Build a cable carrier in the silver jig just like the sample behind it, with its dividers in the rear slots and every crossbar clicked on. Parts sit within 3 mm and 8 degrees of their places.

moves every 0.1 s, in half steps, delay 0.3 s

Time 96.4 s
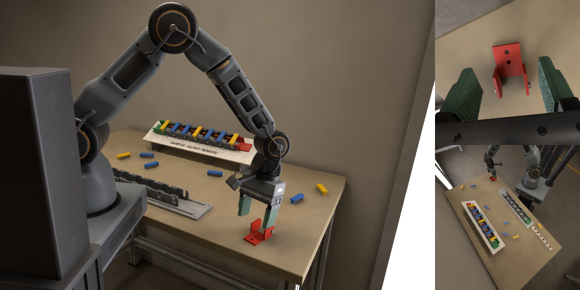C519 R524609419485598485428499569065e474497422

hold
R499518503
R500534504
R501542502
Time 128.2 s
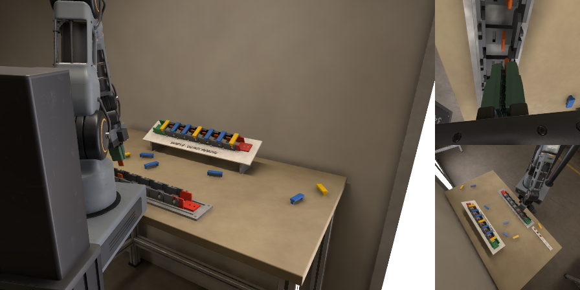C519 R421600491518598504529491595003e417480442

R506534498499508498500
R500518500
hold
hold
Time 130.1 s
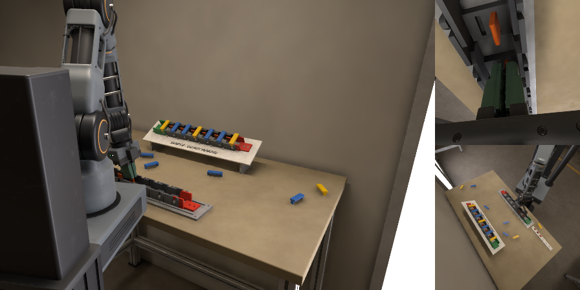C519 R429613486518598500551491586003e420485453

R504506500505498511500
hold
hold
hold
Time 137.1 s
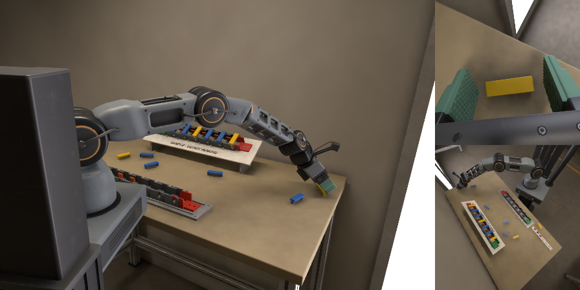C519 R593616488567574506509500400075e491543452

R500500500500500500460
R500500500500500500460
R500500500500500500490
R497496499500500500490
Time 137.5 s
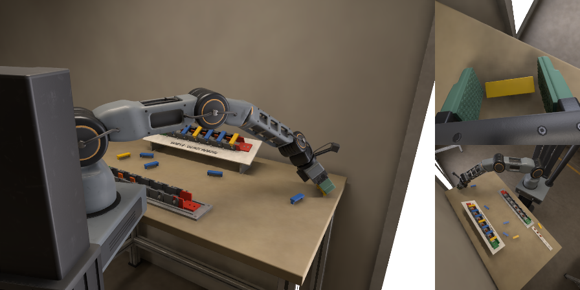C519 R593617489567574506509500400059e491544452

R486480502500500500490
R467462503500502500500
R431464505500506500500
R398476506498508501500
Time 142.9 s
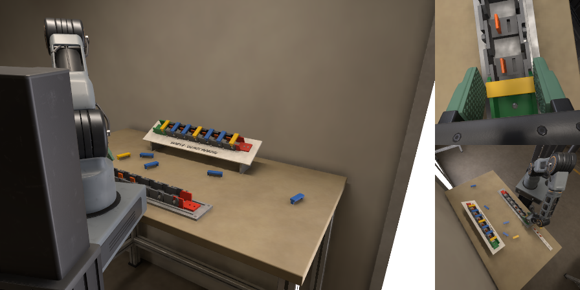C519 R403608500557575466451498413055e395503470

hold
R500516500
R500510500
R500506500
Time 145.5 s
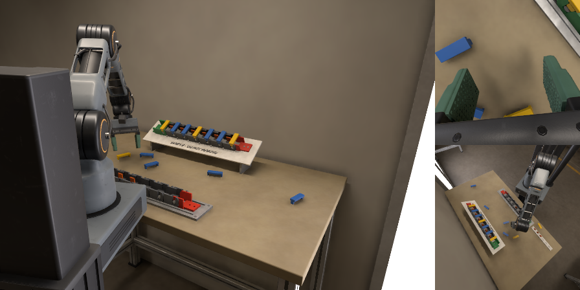C519 R415604529515594468410500457075e415507478

R527544558522534502500
R513544531513518499500
R503536512
R498520501
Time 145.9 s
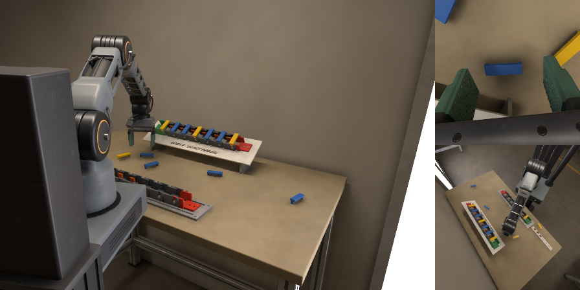C519 R425608551501600492400501500075e423514484

hold
hold
R500502500
hold
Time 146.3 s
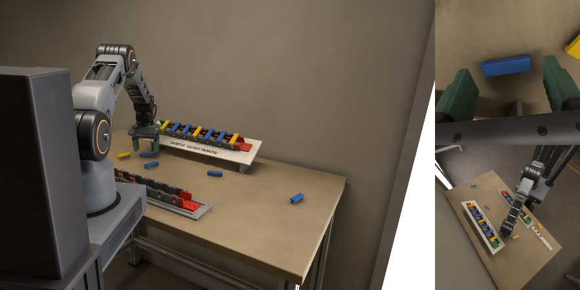C519 R427615557500600499401500512075e424519486

hold
R499514498503500501500
R501526497503500503460
R501522497501500502460
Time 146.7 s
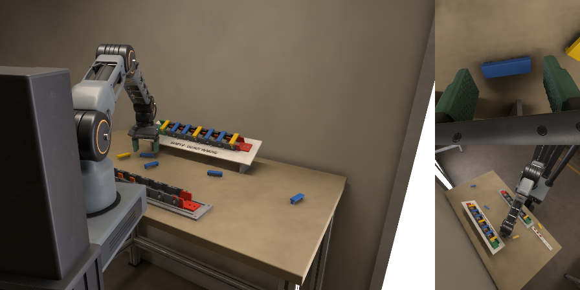C519 R427616557500600500401500511075e424519486

R502508499500500500460
R500500500500500500460
R500498500500500500460
R500498500500500500460
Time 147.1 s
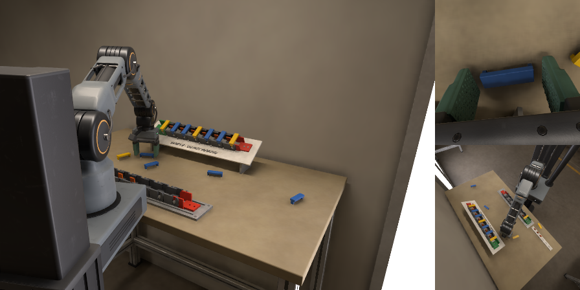C519 R427620557499600501401499511068e424520487

R499496498500498500490
R496480486500494500490
R493460468501486502490
R482456432501466502500
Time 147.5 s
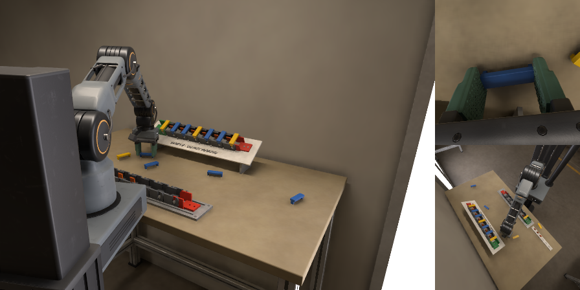C519 R427620556499600501401499511055e424520487

R474462396499448503500
R469470379497434503500
R470474376497426503500
R469476374495422504500
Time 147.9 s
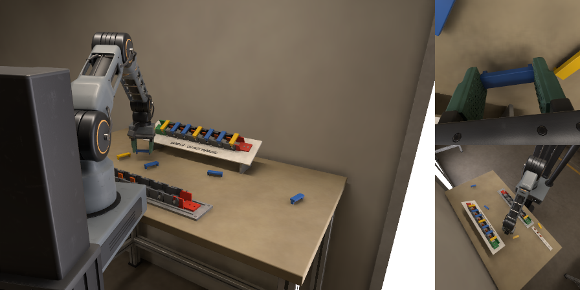C519 R425612546498600501400498493055e423511482

R469476374494422502500
R471478380494428502500
R473484388496438502500
R478494405496454502500
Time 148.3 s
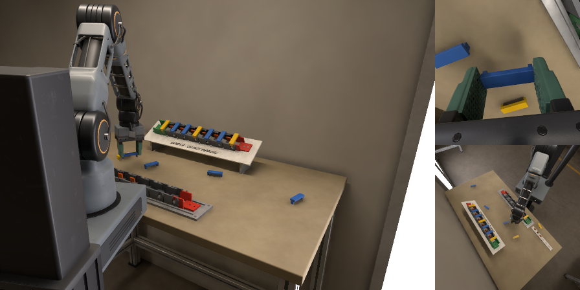C519 R418607520496600498417496444055e421494467

R483506427496470502500
R490518461498484501500
R496522486
R499516498
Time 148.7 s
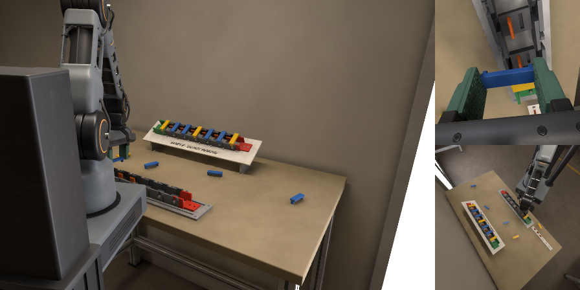C519 R413604501497600495444494418055e418485453

hold
hold
R500500500
hold
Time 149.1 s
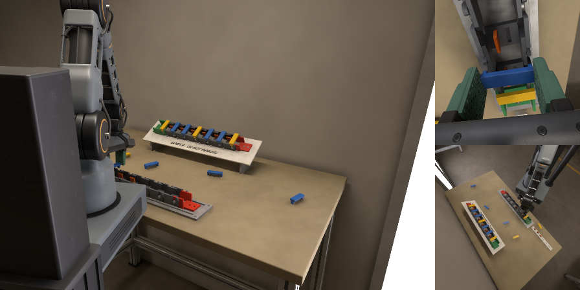C519 R412607495497600494450493414055e418485454

hold
R502500499
R502502499
R502504499497498499500
R502504499
R502506499
R500508500
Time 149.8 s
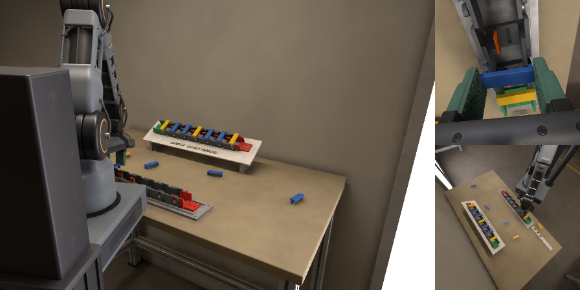C519 R412608495497600494449493414055e418485454

R499508498
R498504496
R498504494502500499500
R499504498
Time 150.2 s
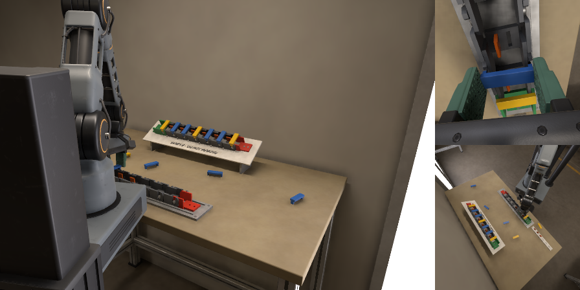C519 R413609495497600493450493414055e417486455

R500506500506500498500
R501508502510500494500
R500510500510500494500
R500510500
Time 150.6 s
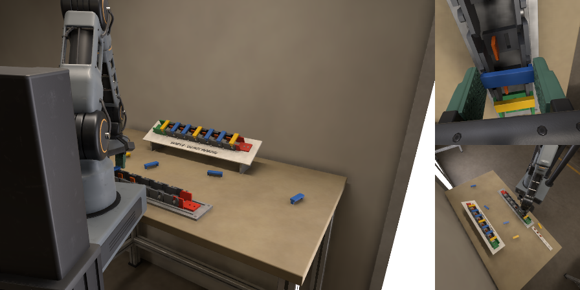C519 R412610494498600494450494414055e417486456

R500512500
R500516500
R500516500
hold
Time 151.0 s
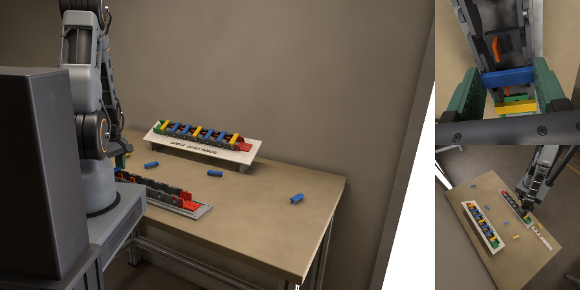C519 R412611495501600500450500413055e416486455

R500514500
R500510500
R500506500
R500504500
R500502500
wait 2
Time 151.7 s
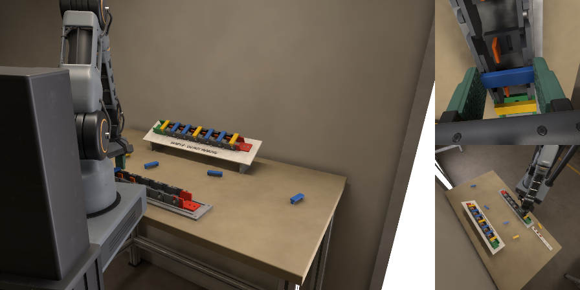C519 R412611495501600500450500413055e416486455

R500502500500500500510
hold
hold
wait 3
R500494500
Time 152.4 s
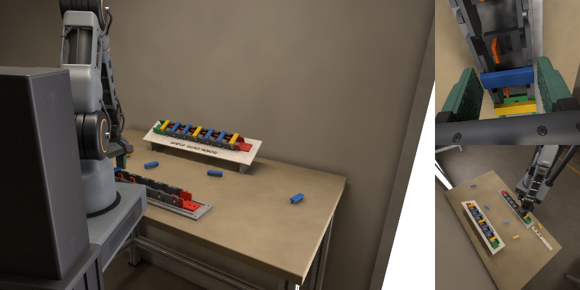C519 R412612495500600500450500413065e416487456

R500484500
R517474499500500500510
R548470500500502500500
R584476499500504500500
R613490496500506500500
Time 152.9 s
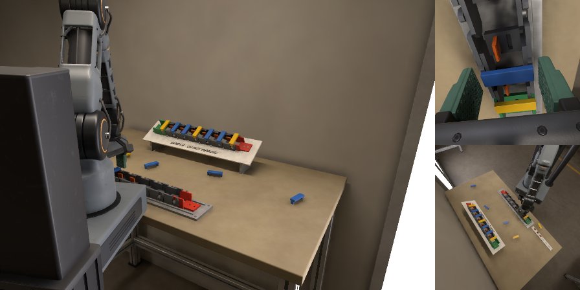C519 R412610495501600500450500413065e416486454

R630500495500506500500
R637506495499506498500
R638506492499506498500
R637504490499508498500
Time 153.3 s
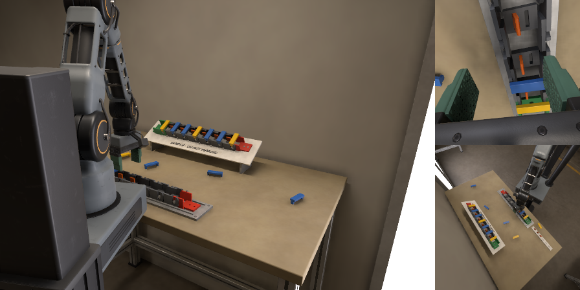C519 R428606494500600500448500415075e424483450

R636504489499510498500
R635506487499510498500
R635506485499508498500
R636506484501508497500
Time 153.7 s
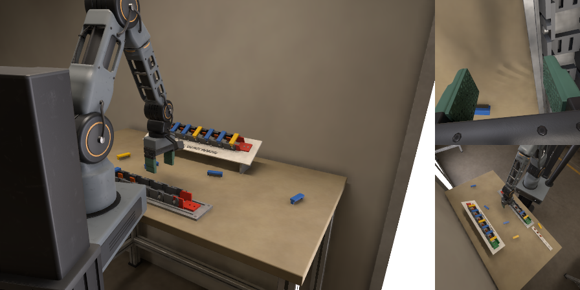C519 R456606493500600500444500417075e437485451

R636504482500510500500
R635504480500510500500
R634506479499510498500
R634506474499508498500
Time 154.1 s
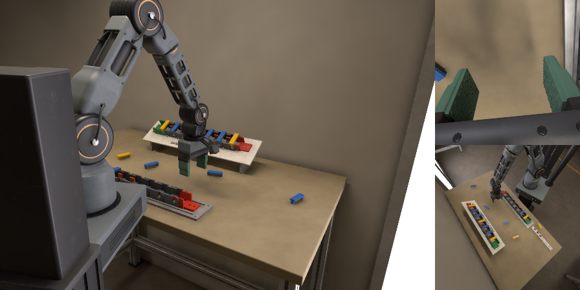C519 R484607490500600500439500421075e450490451

R634506472501508497500
R634504472501508497500
R633504470499508498500
R634506468500508500500
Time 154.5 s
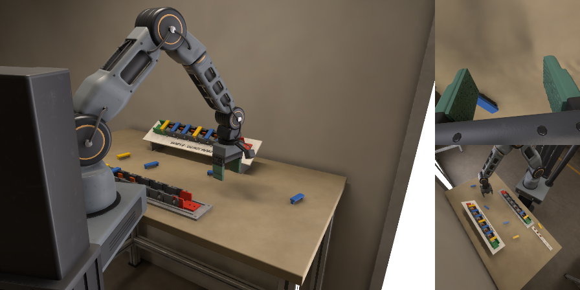C519 R512608485500600500434499425075e464498449

R629508466500508500500
R620508465
R602512470499504498500
R582518474501504497500
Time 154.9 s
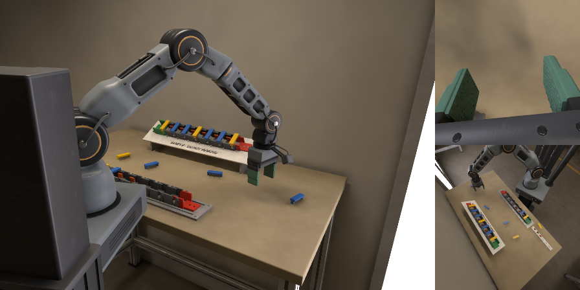C519 R540609478500600500429500429075e478510447

R554524484
R526526494
R506522500
R500512500
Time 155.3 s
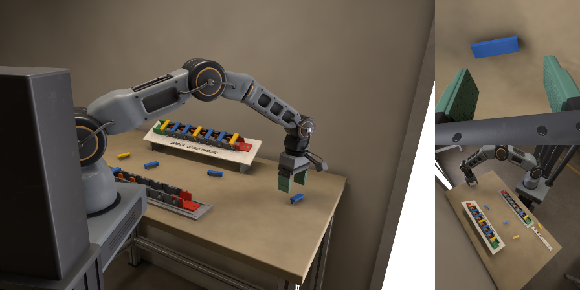C519 R560611472500600500427499431075e489526444

hold
hold
hold
R501510502499500503500
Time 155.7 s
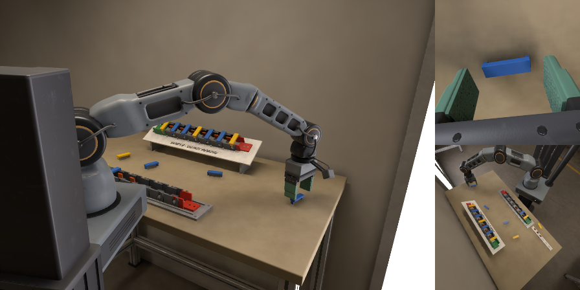C519 R565616470500600500427500432075e491532443

R501518502
R501522502
R501516502500500500460
R500510500500500500460
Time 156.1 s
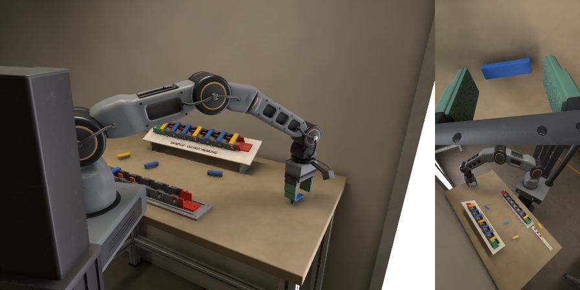C519 R565617471499600500427499432075e492533444

R500504500500500500460
hold
hold
hold
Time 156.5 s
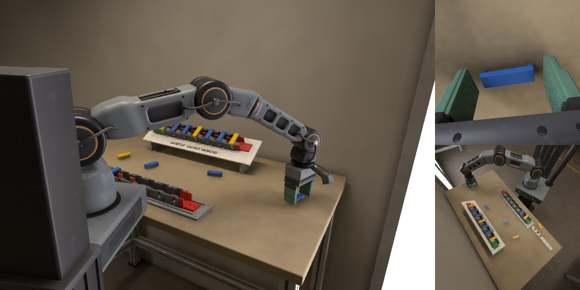C519 R565620471499600500427499432075e492536444

hold
hold
R500500500500500500460
R500500500500500500460
R500500500500500500490
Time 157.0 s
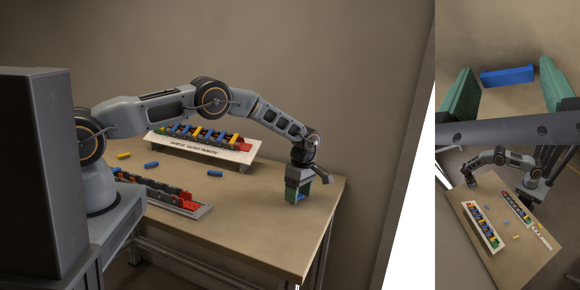C519 R565620471499600500427499432064e492536444

R500500500500500500490
R498496501500500500490
R486476502500498500500
R467456505
R426456509500496500500
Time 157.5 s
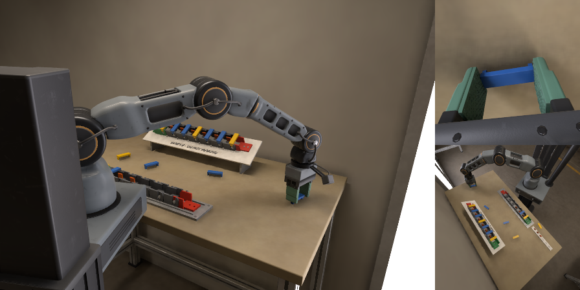C519 R565620471499600500427499432055e492536444

R389470514498494501500
R366482517499494503500
R360486517499494503500
R359490516497492503500
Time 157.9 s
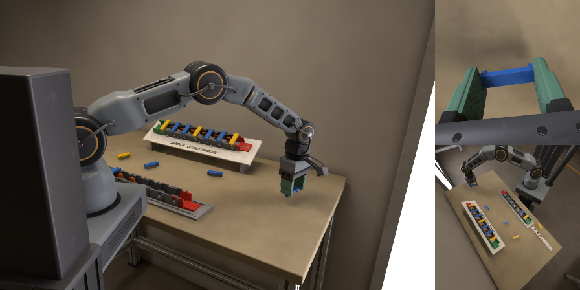C519 R560614471500600500427500431055e488523444

R357490516497490503500
R358490518499490503500
R360488517499490503500
R360488517497490503500
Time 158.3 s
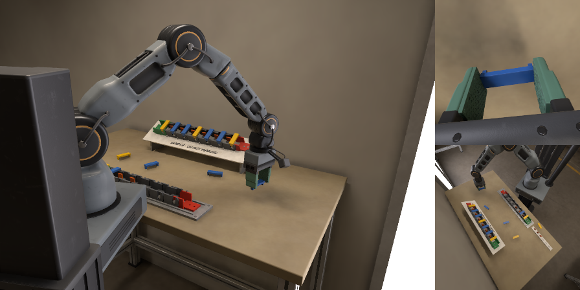C519 R533610475499600499431499428055e474504446

R360490517497490503500
R358490518499490503500
R358490518499490503500
R360490517499490503500
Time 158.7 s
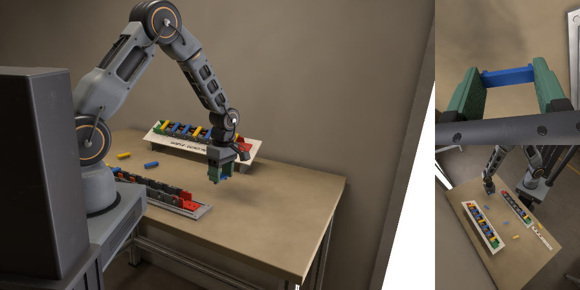C519 R500607479498600497437497423055e458492447

R358490518497490503500
R358488518499492503500
R360490517499492503500
R364492518499492503500
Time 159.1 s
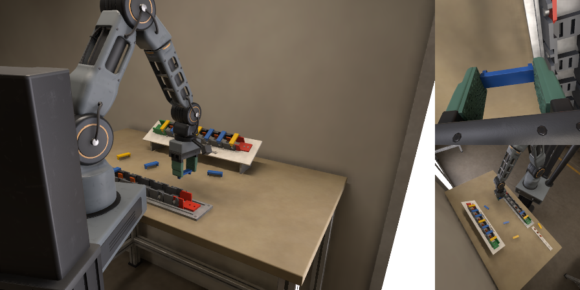C519 R474606482498600496442495419055e443485446

R374494516499494503500
R395502514499496503500
R418512511
R454522509499498503500
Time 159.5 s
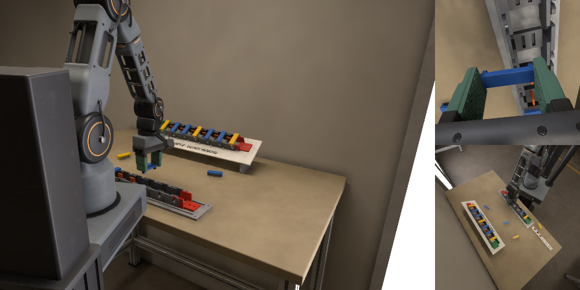C519 R441603486498600495447494415055e430482445

R483524505
R499518503
hold
hold
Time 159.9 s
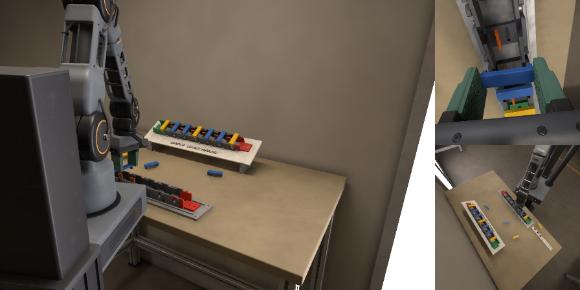C519 R424605488497600494449493414055e423482448

hold
R501500502
R501504502499500498500
R501506502
R501508502
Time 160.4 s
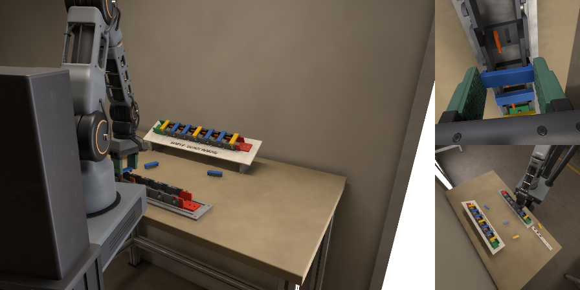C519 R424608488497600494450493414055e423483450

R500508500
R498506496
R498504494502500499500
R498504496504500498500
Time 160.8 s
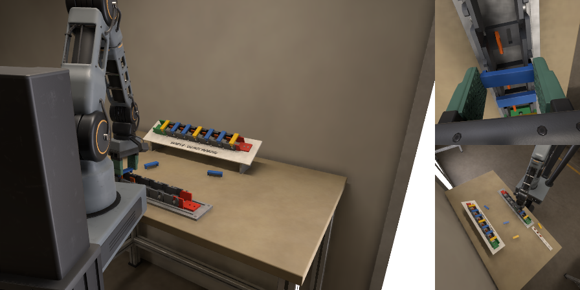C519 R424609489497600493450493414055e423484451

R500506500505500496500
R501510502508500494500
R500510500508500494500
R500512500
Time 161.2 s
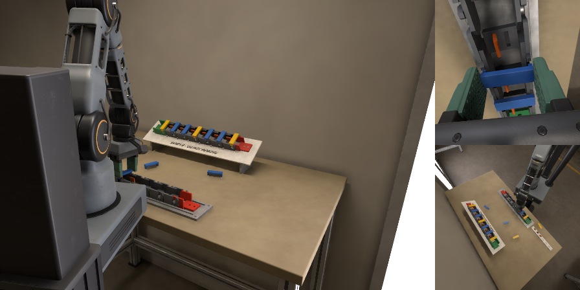C519 R424610488498600495449494414055e423484452

R500512500502500499500
R500514500
R501516502
hold
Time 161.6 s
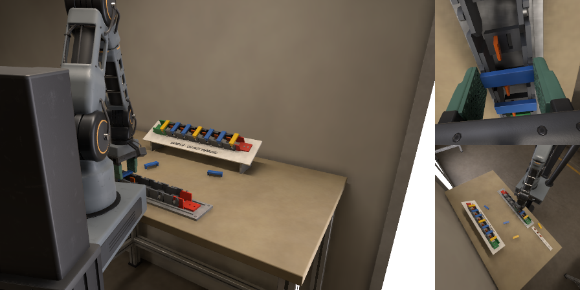C519 R424611488501600500449500414055e422484452

R501512502
R501508502
R500504500
R500502500
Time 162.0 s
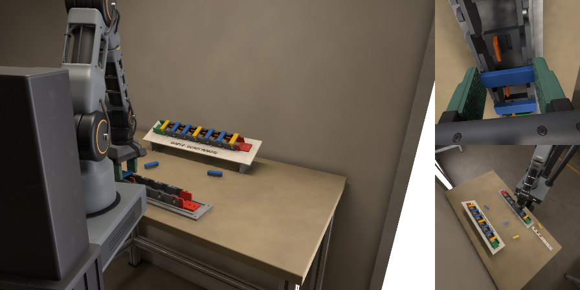C519 R424611488501600500449500414055e422485453

R500500500
hold
hold
R501500502500500500510
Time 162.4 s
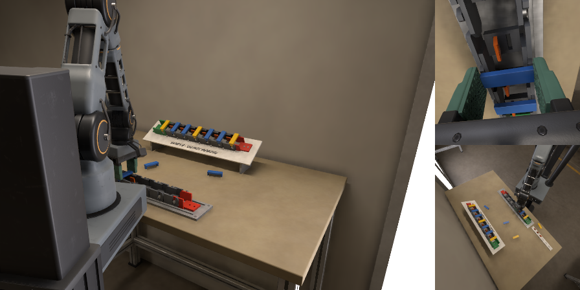C519 R424611488501600500449500414055e422485452

hold
hold
hold
hold
hold
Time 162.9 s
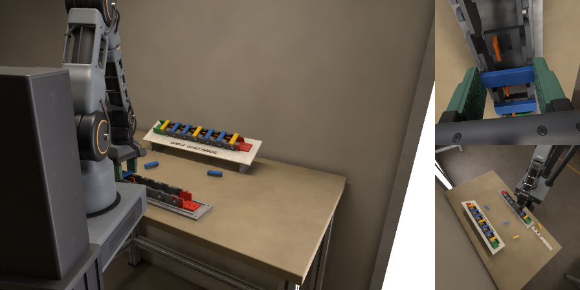C519 R424611488501600500449500414055e422484452

R499494498
R499484498
R491474499500496500500
R476466499500488500500
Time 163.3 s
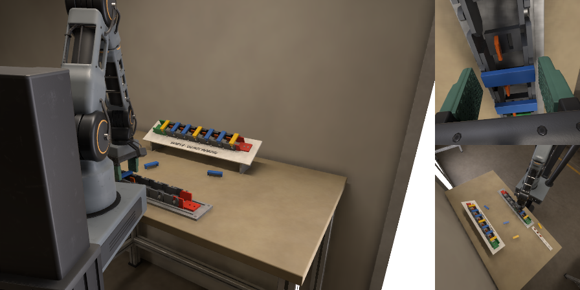C519 R424611488501600500449500414065e422485452

R462468498500482500500
R458476498500482500500
R462484498500486500500
R473490498500492500500
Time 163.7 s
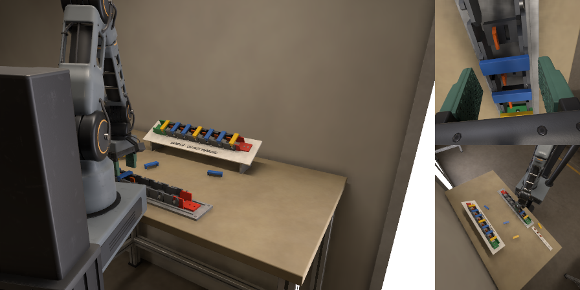C519 R422606488501600500453500412065e421482447

R485496500500496500500
R494500500
R498500501
hold
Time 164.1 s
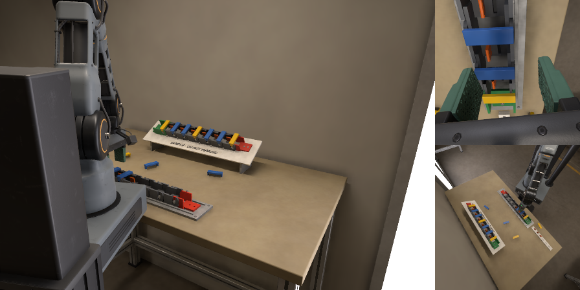C519 R414602488502600500462501408065e418480443

hold
B496500500
B485500500
B475500500
B473500498
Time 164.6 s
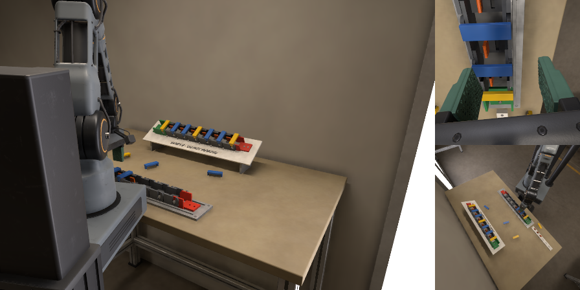C519 R413602488502600500463501407065e418480443

B483500497
hold
hold
hold
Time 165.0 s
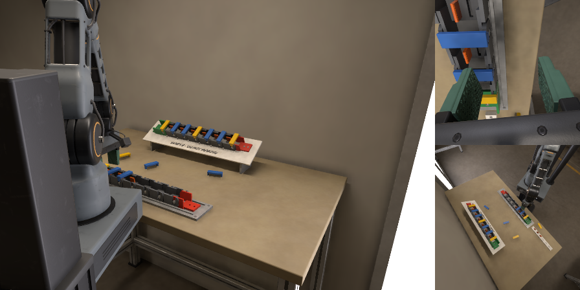C519 R412602480502600500463501407065e416480434

hold
R478502520500502500460 B500500500
R452504546500504500460
R423506571500506500460
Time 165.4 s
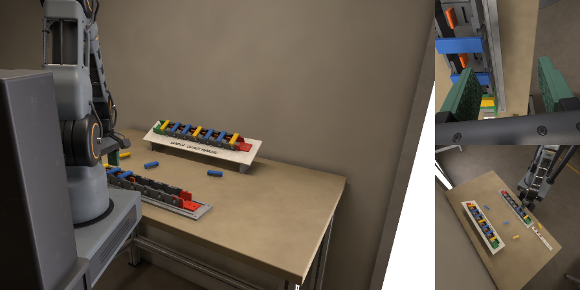C519 R412602478502600500462501407065e417480433

R410506585501508502500
R400508594501510502460
R396508598499510503500
R399510594499510503500
